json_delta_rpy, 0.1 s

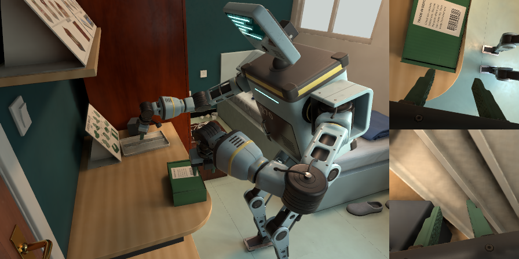R 645 -492 789, 19 -34 -92, 33 91 -27, 40. L 469 105 927, -4 -33 -94, -99 10 1, 60. Base. Camera 709 795 1517, -25 -84 -49, -95 31 -3

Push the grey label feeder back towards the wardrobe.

{"right": {"position": {"x": -0.7, "y": 0.1, "z": 0.7}, "grip": 0.45}}
